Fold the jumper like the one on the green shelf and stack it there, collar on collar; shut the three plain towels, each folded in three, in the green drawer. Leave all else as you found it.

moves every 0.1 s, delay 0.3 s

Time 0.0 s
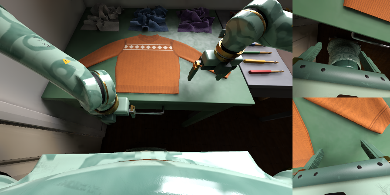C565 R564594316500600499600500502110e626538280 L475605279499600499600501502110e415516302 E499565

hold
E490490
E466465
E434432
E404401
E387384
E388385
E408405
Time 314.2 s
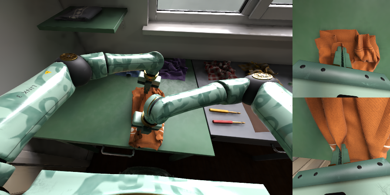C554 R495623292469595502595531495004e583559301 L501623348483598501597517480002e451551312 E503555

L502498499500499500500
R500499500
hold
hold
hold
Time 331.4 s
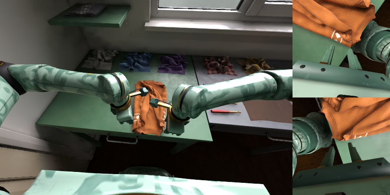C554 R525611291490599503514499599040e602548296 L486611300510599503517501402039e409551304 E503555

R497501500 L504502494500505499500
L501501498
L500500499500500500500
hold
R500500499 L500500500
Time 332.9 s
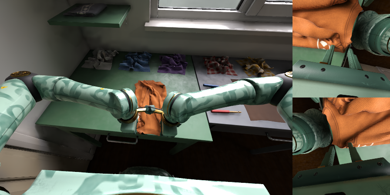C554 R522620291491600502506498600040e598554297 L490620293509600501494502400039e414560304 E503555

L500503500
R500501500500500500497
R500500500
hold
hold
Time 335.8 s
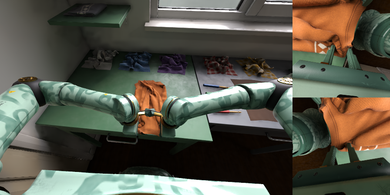C554 R521626291491600502506498600033e598559296 L490626294508600502494502400036e415564303 E503555

R500501501 L500502501500500500497
R500502501499500500497 L500502501
R500502502499500500495 L500502501500500500496
hold
R500502501500500500497 L500502501499500500497
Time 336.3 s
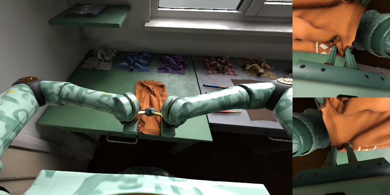C554 R521626292491600503506498600027e598559296 L490626294508600502494502400026e415564303 E503555

R500502502
R500502501500500500496 L500502501499500500496
R500501502 L500502502
R500502501499500500496 L500502501500500500496
R500502502 L500502502
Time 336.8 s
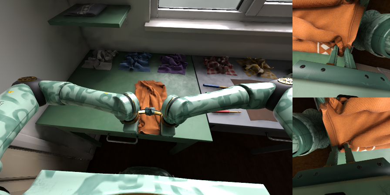C554 R521626293491600503505498600020e598559296 L490626295508600502494502400020e415564303 E503555

R501502502500500499494 L500502502500500500494
R501502504500500499494 L500502504500500500494
R500502504 L500502504
hold
hold
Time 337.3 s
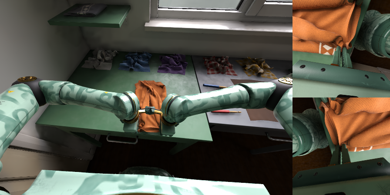C554 R521626294491600503505498600006e598558296 L491626296508600502494502400006e415564303 E503555

R500502501500500500490
hold
hold
R501496500500501500500 L500496501
R501490501 L499489501
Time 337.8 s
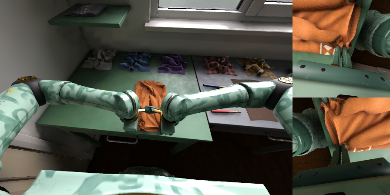C554 R521626295491600502505498600004e598558296 L491626297508600502494502400006e415564303 E503555

R500483502 L499481501499500499500
R500476503 L500475501
R501474505499500500500 L500473504
R501474508 L500473508
R501474511499500500500 L500474511499500500500
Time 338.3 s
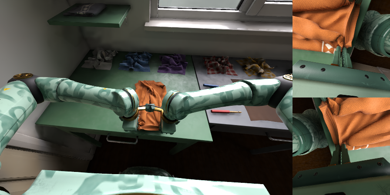C555 R522621295491600503506498600004e598555297 L490622297509600501494502400006e414561304 E503555

R502475514 L499476514
R502478516499500500500 L500478516499500500500
R502481517 L500480517498500500500
R502483519499500500500 L501483519
R502484521498500500500 L500485521499500501500
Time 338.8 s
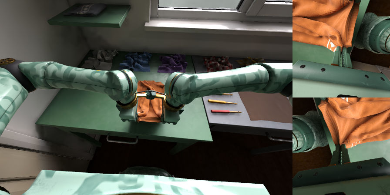C554 R522608300491600501506499600004e599544298 L490608302509600500494501400006e413550306 E503555

R502486523 L500486523499500501500
R503488524499500500500 L501488524498500500500
R502492520 L501491521
R501494516499500500500 L500494516
R501496508 L500497508
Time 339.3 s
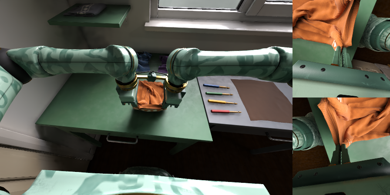C554 R523599311491600498506502600004e599538299 L490599313509600497494498400006e414543307 E503555

L500499502500500500500
hold
R500500500
hold
hold
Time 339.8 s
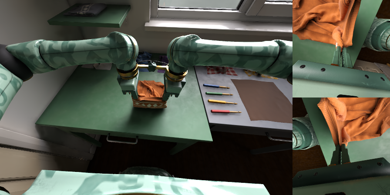C555 R524596318491600497506504600004e599537299 L491596320509600496494496400006e415542308 E503555

hold
B503500500
B507500500
B510500500
B514500500
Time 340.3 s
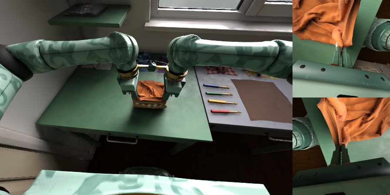C554 R524596318491600497506504600004e598537299 L491596320509600496494496400006e415542308 E503555

B517500500
B519500500
B520500500
B521500500
B521500500
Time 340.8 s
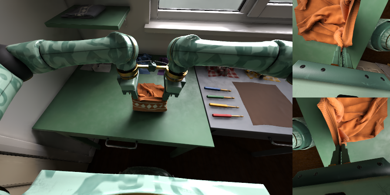C554 R524596318491600497506504600004e598537299 L491596320509600496494496400006e415542308 E503555

B520500500
B518500500
B515500500
B512500500
B508500500
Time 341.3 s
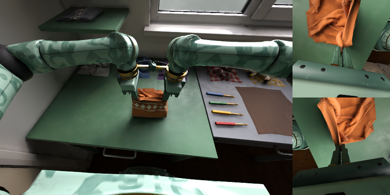C555 R524596318491600497506504600004e598537298 L491596320509599496494496400006e415542307 E503555

hold
hold
hold
hold
hold
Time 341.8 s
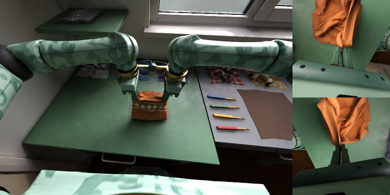C555 R524596318491600497506504600004e598537299 L491596320509599496494496400006e415542308 E503555

hold
R500501503499500500500 L500501503499500500500
R501503507497500500500 L500503507497500500500
R502506512495499500500 L500506512495501500500
R502508514494499500500 L501508514494501501500
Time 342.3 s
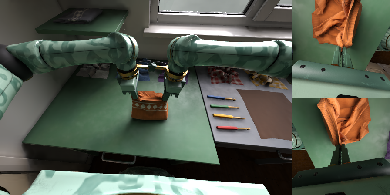C554 R524596318491600497506504600004e598537299 L491596320509599495494496400006e415542308 E503555

R502510515493499500500 L501510515494501501490
R502511515493499500500 L500511514494501501500
R502511513494500501500 L500511513493500500500
R502512512494500501500 L500512513493500501500
R502512512494499500500 L500513512494501501500
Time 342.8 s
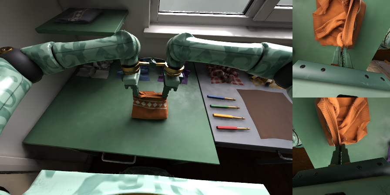C554 R525601325491598485504515599004e595540301 L491601327508599485493485401006e419545309 E503555

R501514511493499500500 L500514511494501500500
R501515510493499500500 L500514510494501500500
R501516509494499500500 L500515509493501501500
R502516508494500500500 L500516508493501501500
R501516508493500500500 L500517508494500500500
